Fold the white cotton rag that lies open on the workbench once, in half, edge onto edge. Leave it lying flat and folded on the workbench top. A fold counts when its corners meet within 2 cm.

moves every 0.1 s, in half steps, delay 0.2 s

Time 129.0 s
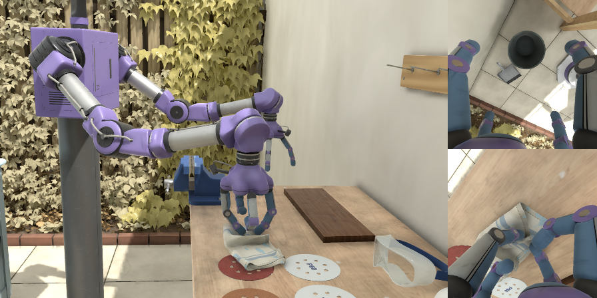C512 R515611517500600500599500513019t500493677i534500633m500531680r466500632 L554613710500600500487500401195t500610679i610500679m500390679r390500679

hold
hold
hold
Rm500499500
hold
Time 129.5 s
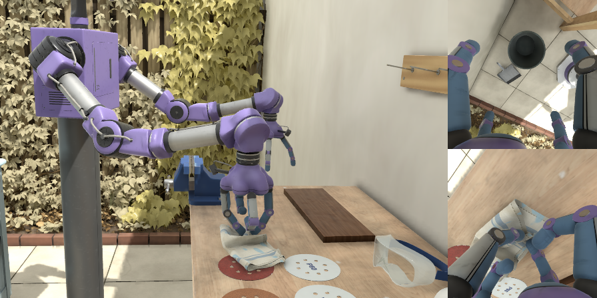C512 R515611517500600500599500513010t500493677i534500633m500522679r466500632 L554613710500600500487500401195t500610679i610500679m500390679r390500679

hold
Rm500493500
hold
Rm500493499
Rm500491498
Rm500490497
Rm500489496
Rm500490496
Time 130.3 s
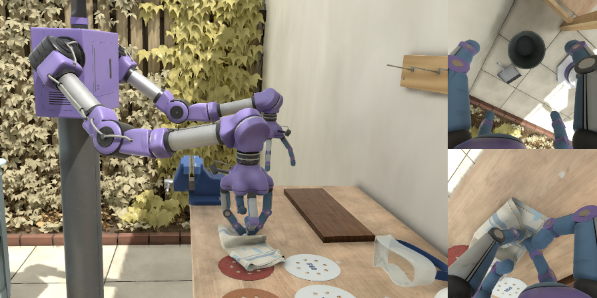C512 R515611517500600500599500513003t500492678i534500633m500515679r466500632 L554613710500600500487500401195t500610679i610500679m500390679r390500679

hold
hold
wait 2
R500490500500498500500
R498482502500494500500
R495476505500492500500
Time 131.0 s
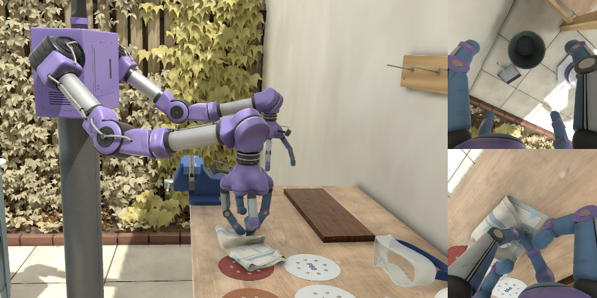C512 R515611517500600500599500514000t500491678i534500633m500510678r466500632 L554613710500600500487500401195t500610679i610500679m500390679r390500679

R490478511500490500500
R487480516502484500500
R483484520502480500500
R481488519500480502500
R483490518500482502500
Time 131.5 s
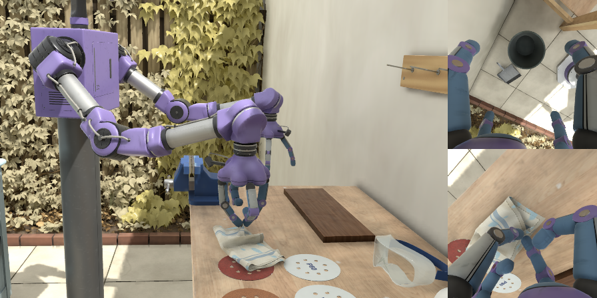C512 R512605520500600500597500526000t500491678i534500633m500510678r466500632 L554613710500600500487500401195t500610679i610500679m500390679r390500679

R490496511
R497498504502496500500
hold
hold
hold
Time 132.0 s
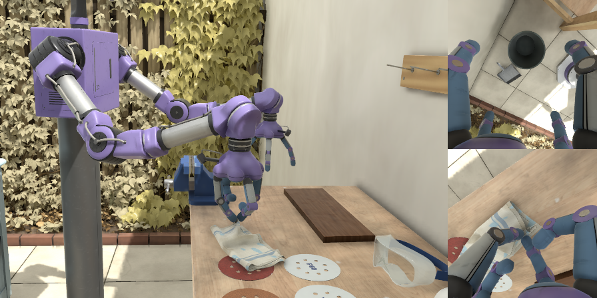C512 R510604523500600500594500534000t500491678i534500633m500510678r466500632 L554613710500600500487500401195t500610679i610500679m500390679r390500679

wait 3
R490498498
R483494495
R477494494
R477494492
R479494493
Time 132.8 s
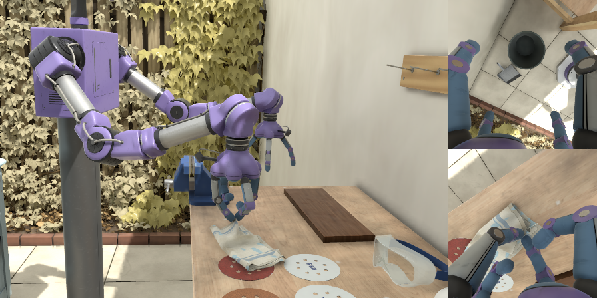C512 R507603522500600500594500534000t500491678i534500633m500510678r466500632 L554613710500600500487500401195t500610679i610500679m500390679r390500679

R481494495
hold
R496498499
hold
hold
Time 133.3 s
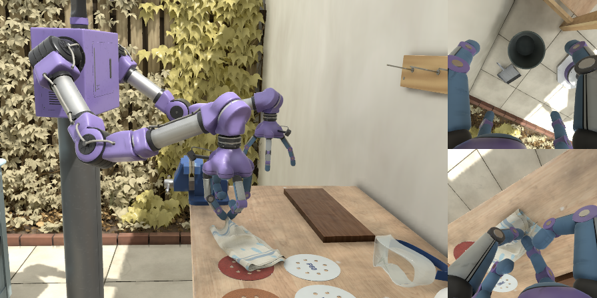C512 R503602521500600500594500534000t500491678i534500633m500510678r466500632 L554613710500600500487500401195t500610679i610500679m500390679r390500679

hold
R496488497
R495474495
R491464491
R489466490
R482474487
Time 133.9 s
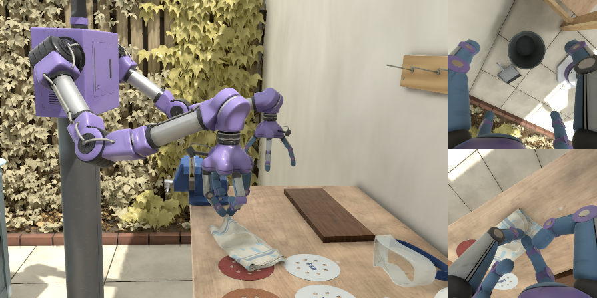C512 R502598520500600500594500534000t500491678i534500633m500510678r466500632 L554613710500600500487500401195t500610679i610500679m500390679r390500679

R476484484
R473496482
R473502482
R474506484
R478506486
